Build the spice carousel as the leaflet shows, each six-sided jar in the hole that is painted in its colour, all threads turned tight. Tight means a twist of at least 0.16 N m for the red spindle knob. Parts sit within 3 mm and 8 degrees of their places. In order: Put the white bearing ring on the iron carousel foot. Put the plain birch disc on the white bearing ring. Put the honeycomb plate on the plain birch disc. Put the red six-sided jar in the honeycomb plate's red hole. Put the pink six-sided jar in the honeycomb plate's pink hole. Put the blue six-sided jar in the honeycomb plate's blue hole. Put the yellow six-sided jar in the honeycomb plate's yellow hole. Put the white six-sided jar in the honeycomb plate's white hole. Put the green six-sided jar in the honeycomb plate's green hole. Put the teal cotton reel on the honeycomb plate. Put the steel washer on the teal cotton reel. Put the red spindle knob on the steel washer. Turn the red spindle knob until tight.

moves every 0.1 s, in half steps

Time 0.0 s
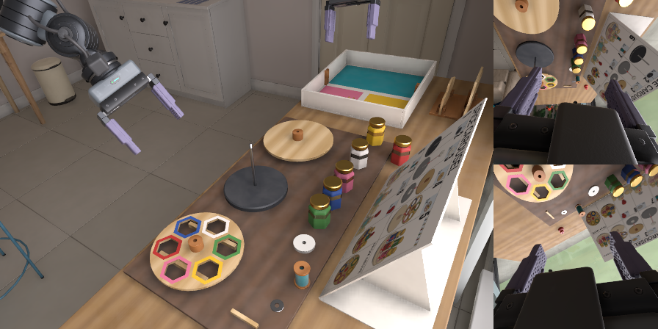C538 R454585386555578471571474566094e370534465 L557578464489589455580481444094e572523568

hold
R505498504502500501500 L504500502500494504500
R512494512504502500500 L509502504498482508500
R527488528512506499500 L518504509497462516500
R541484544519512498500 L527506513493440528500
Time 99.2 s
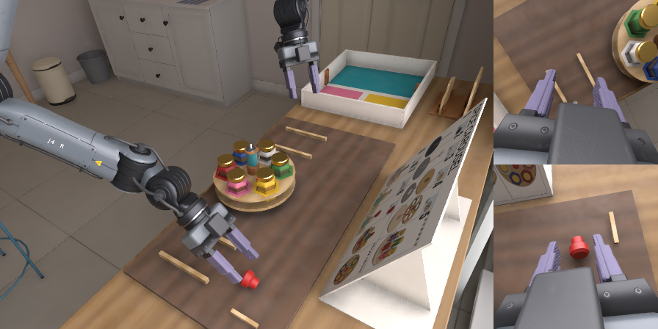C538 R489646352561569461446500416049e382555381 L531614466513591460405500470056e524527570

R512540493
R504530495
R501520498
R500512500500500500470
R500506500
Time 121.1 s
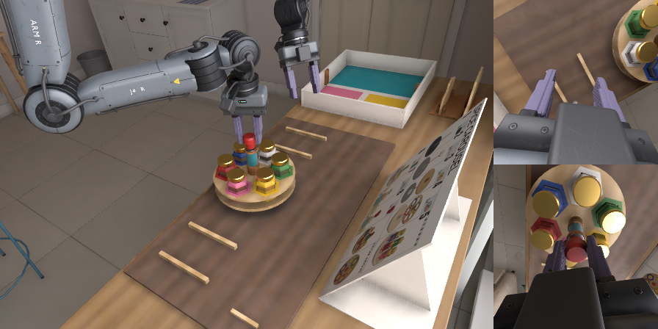C538 R493618424500600500596500473032e407568396 L531614466513591459405500470056e525528570

R496500500500610500500
R496500500500610500500
R494500499502610501500e511498468
R493500501502610501500
R493500501499610502500
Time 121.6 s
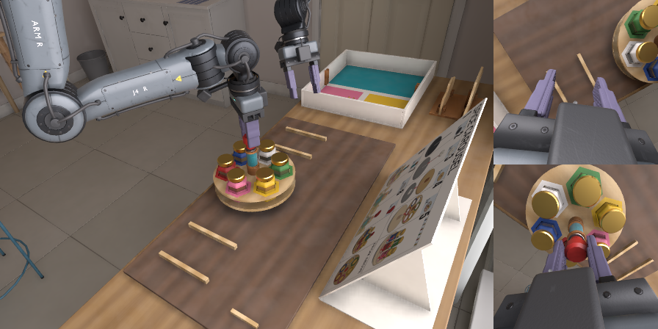C538 R493618423501600500524500403032e410568387 L531614466513591459405500470056e525528570

R492500503501610503500
R491500505502610501500
R491500505502610501500
R493500506502610501500
R492500507502610501500
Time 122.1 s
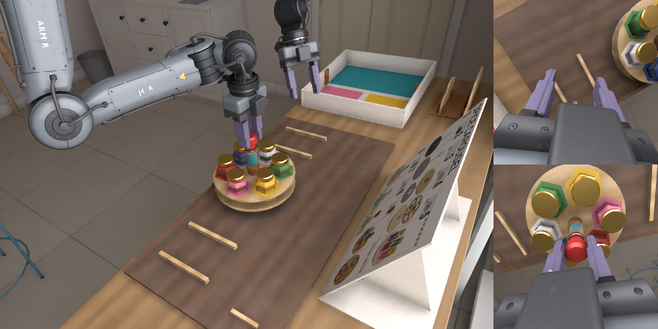C538 R493618422501600499427500432032e415568381 L531614465513591459405500470056e525528570

R494500508502610501500
R494500508502610501500
R496500509503610499500
R496500509503610499500
R498500510503610499500
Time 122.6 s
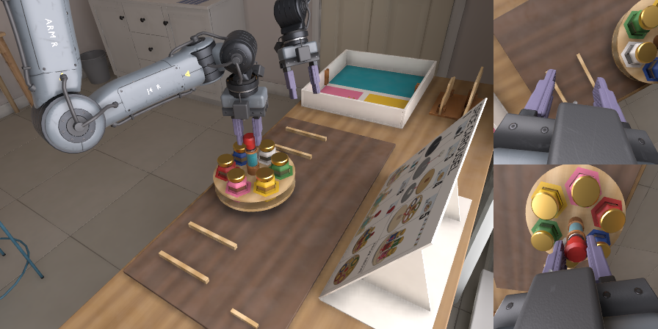C538 R492618422500600499405500531032e422567376 L531614465513591459405500470056e524528570

R498500508503610499500
R500500509501610498500
R500500509501610498500
R501500507501602498512
R502500505501562498500
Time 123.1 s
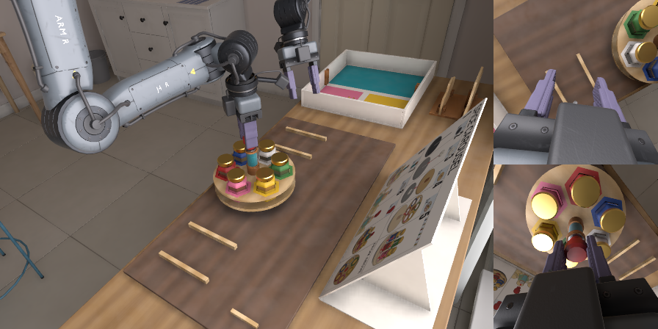C538 R492618423500600500478500597032e429566372 L531614465513591459405500470056e524528570

R502500505501520498500
hold
R500500500500492500500
R500500500500452500500
R500500500500410500500
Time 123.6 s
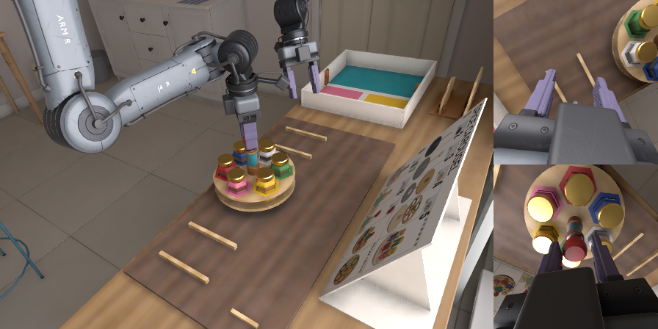C538 R492618423500600500471500596044e428567373 L531614466513591459405500470056e525528570

R500500500500394500500e477504511
R500500500500390500500
R500498500500390500500
R500500500500390500500
R500500500500390500500
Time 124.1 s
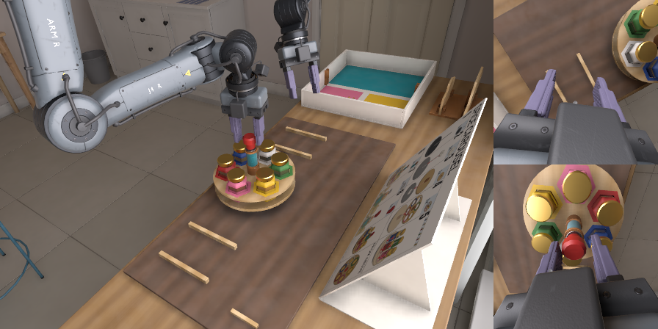C538 R492618423500600500403500524044e421568377 L531614466513591459405500470056e525528570

R500500500500390500500
R500500500500390500500
R500500500500390500500
R500500500500390500500
R500500500500390500500
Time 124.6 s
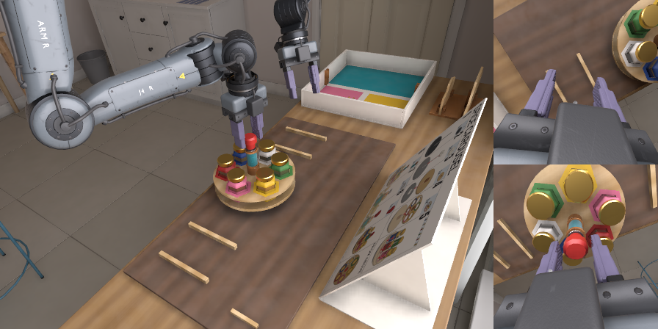C538 R492618423500600500432500427044e414568382 L531614466513591459405500470056e525528570

R500500500500390500500
R500500500500392500500
R500500500500392500500
R500500500500390500500
R500500500500390500500
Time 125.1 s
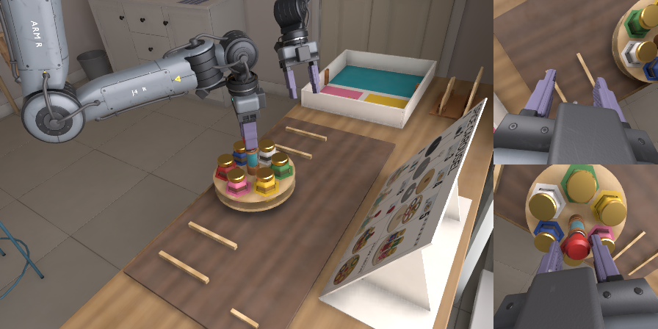C538 R492618423500600500530500405044e409568389 L531614466513591459405500470056e525528570

R500500500500390500500
R500500500500390500500
R500500500500390500500
R502500501500390500500e496500522
R500500500500390500500
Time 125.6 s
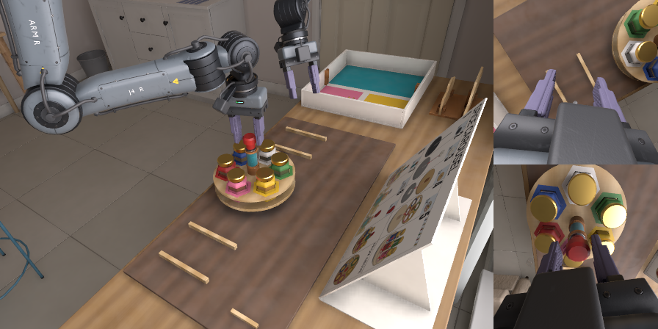C538 R492618424500600500598500480044e406568396 L531614466513591460405500470056e525528570

R500500500500390500500
R500500500500398500475
R500500500500438500500
R500500500500478500500
hold
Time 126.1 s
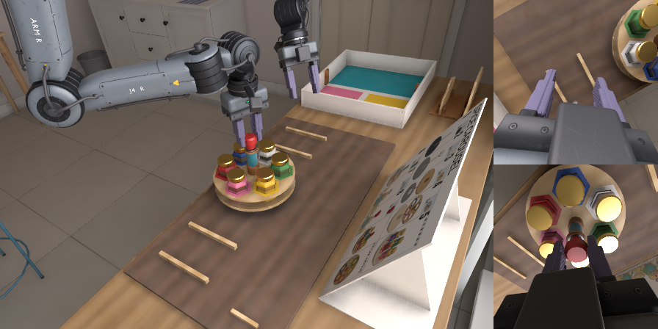C538 R492618424500600500588500548033e406568402 L531614466513591459405500470056e525528570

hold
hold
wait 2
R500500500500548500500
R500500500500596500500
R498500499500608500500
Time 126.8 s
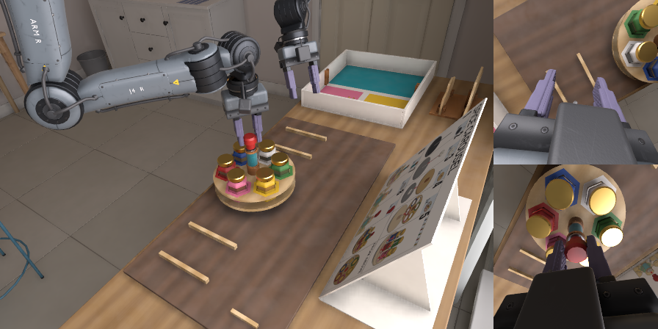C538 R493618424500600500599500514032e406568399 L531614466513591459405500470056e525528570

R498500499499610502500
R496500498499610502500
R496500498500610500500
R494500499499610502500
R494500499499612502500
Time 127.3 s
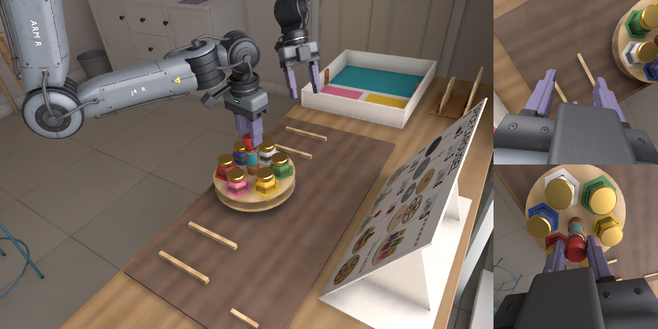C538 R493618423501600500561499421032e408568391 L531614466513591459405500470056e525528570

R493500501501610503500
R493500501501610503500
R492500503502610501500
R491500505502610501500
R491500505501610503500
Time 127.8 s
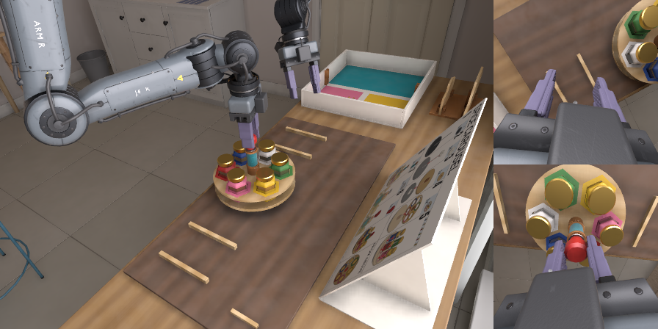C538 R493618423501600500461500408032e412568384 L531614465513591459405500470056e525528570

R492500507501610503500
R492500507502610501500e526500477
R494500508502610501500
R494500508502610501500
R496500509502610501500
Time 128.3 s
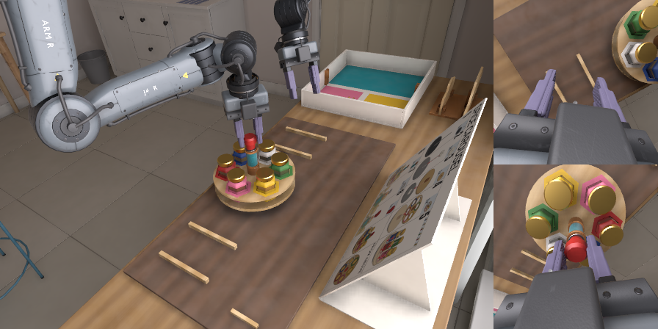C538 R493618422500600499401500489032e419568378 L531614465513591459405500470056e525528570

R496500509502610501500
R498500510503610499500
R498500510503610499500
R500500509503610499500
R500500509501610498500
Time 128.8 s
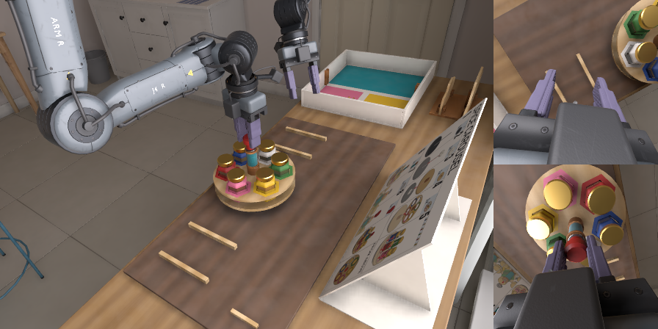C538 R492618423500600500441500581032e426567374 L531614465513591459405500470056e525528570

R501500507500602500512
R502500505500564500500
R502500505
R502500505501502498500
hold
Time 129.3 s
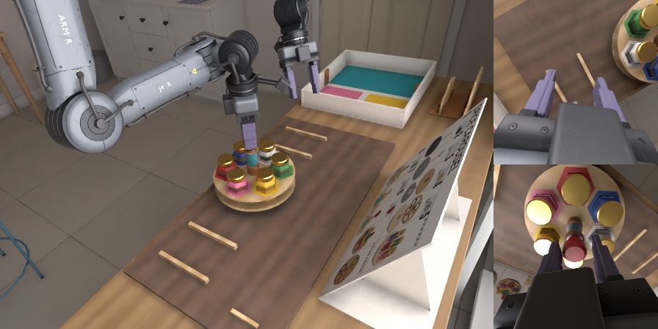C538 R492618424500600500487500599044e430567372 L531614466513591460405500470056e525528570

hold
R500500500500492500500
R500500500500452500500e494500504
R500500500500412500500
R501500498500394500500
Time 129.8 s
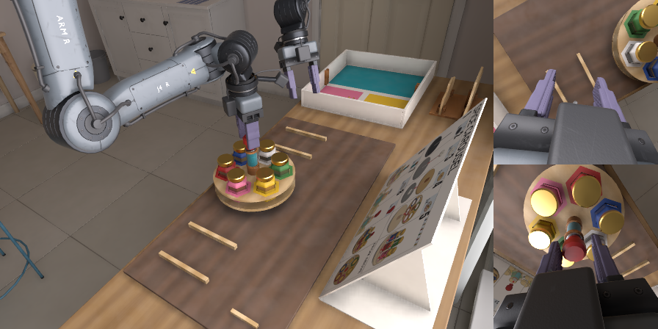C538 R492618423500600500453500588044e428567373 L531614466513591459405500470056e525527570

R500500500500390500500
R500500500500390500500
R500500500500390500500
R500500500500390500500
R500500500500390500500
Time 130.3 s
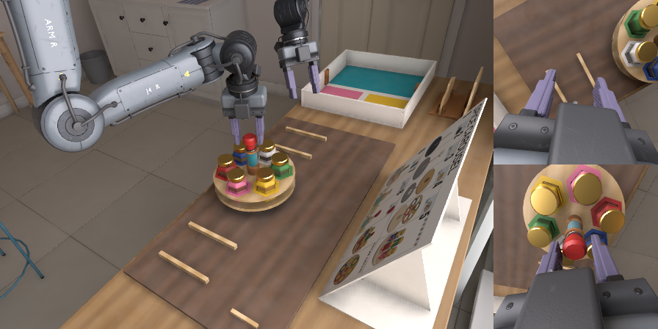C538 R492618423500600500400500502044e419568378 L531614466513591459405500470056e525528570

R500500500500390500500
R500500500500392500500
R500500500500392500500
R500500500500390500500
R500500500500390500500
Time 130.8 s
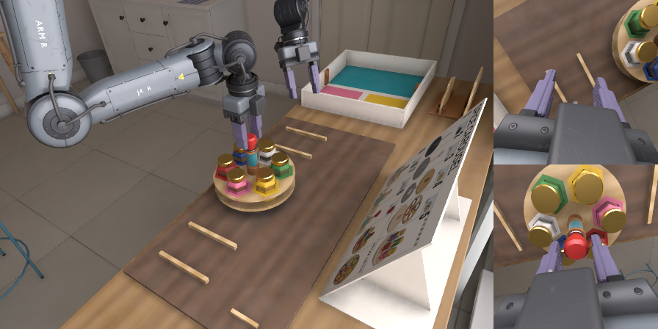C538 R492618423500600500449500414044e413568383 L531614466513591459405500470056e525528570

R500500500500390500500
R500500500500390500500
R500500500500390500500
R500500500500390500500
R502500501500392500500e492502521
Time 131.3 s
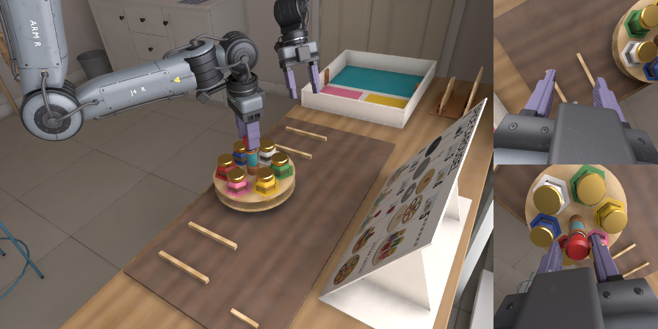C538 R492618423500600500550500413044e408568390 L531614466513591459405500470056e525528570

R500500500500392500500
R500500500500390500500
R499500502500390500500
R500500500500390500500
R500500500500390500500
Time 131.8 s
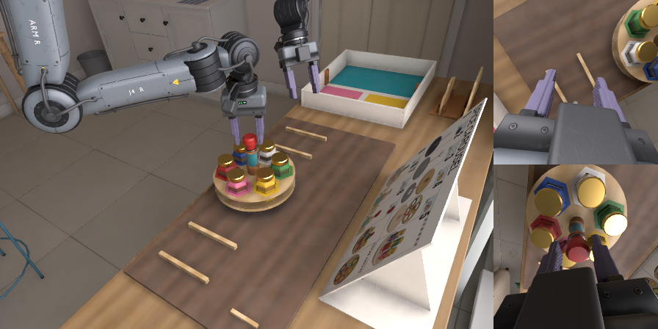C538 R492618423500600500600500501044e406568398 L531614466513591460405500470056e525528570

R500500500500398500475
R500500500500438500500
R500500500500478500500
hold
hold
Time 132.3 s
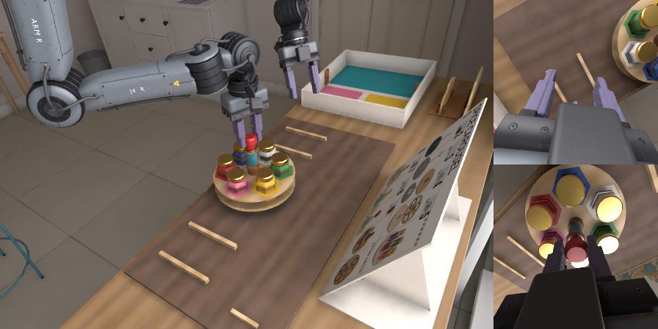C538 R492618423500600500588500548032e406568402 L531614466513591459405500470056e525528570

hold
hold
hold
R500500500500546500500
R500500500500590500500
R498500499500602500500
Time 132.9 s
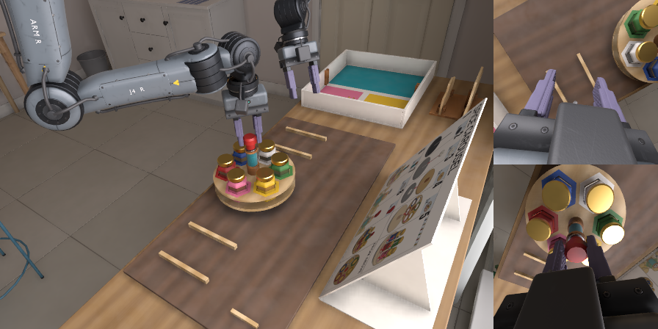C538 R493618424500600500600500507032e406568399 L531614466513591459405500470056e525528570

R498500499500604500500
R496500498499604502500
R496500498499604502500
R496500500500604500500
R494500499500604500500
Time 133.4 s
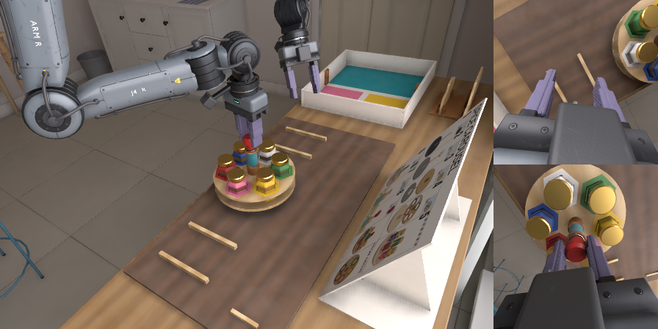C538 R493619423501600500560499420032e408568392 L531614466513591459405500470056e525528570

R493500501499604502500
R493500501501604503500
R492500503501604503500e515498474
R492500503501604503500
R491500505502604501500
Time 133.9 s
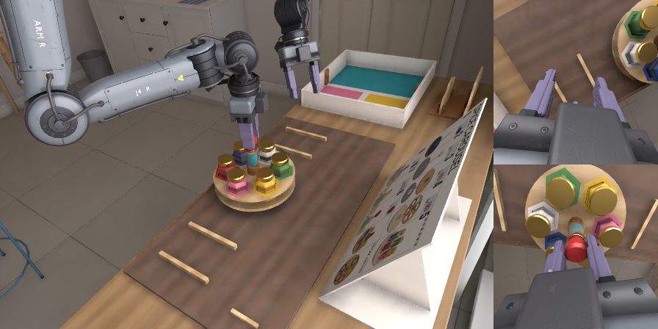C538 R493619423501600500465500406032e412568385 L531614465513591459405500470056e524527570

R493500506502602501500
R493500506502602501500
R492500507502604501500
R494500508502604501500
R494500508502602501500
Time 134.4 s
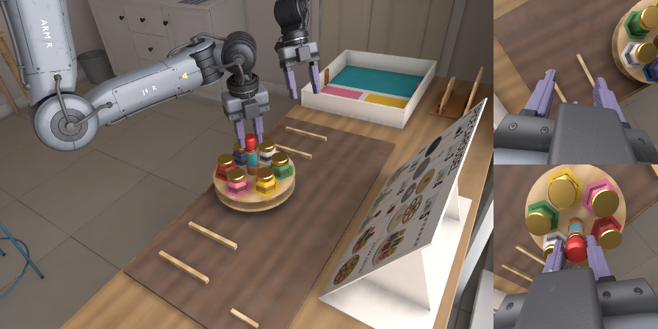C538 R493619422500600499403500477032e417568379 L531614465513590459405500470056e524528570

R496500509502604501500
R496500509503600499500
R498500510503586499500
R498500508502570501500
R498500508502556501500
